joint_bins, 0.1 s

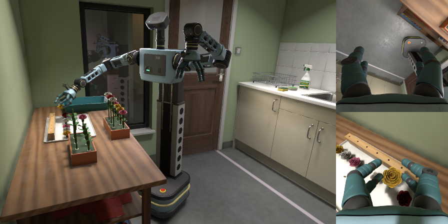R joints -13 77 -10 91 79 -12 86, 543 -503 137, 82 5 -57, 7 -100 1, 40, tips 19 -29 130, 19 28 130, -19 30 131, -19 -29 131. L joints 126 79 -99 94 -81 116 -73, 406 449 417, 0 0 -100, 0 -100 0, 112, tips 19 66 131, 19 -66 131, -19 -66 131, -19 66 131. Torso joints 750. Base. Camera 1405 1003 578, -79 -54 -29, -57 82 3

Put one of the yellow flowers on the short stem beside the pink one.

129 114 140 135 95 108 154 91 128 128 128 128 128 128 128 128 128 128 128 128 128 128 128 128 128 128 128 255 128 128 128 128 128 128 128 128 128 128 128 128 128 128 128 128
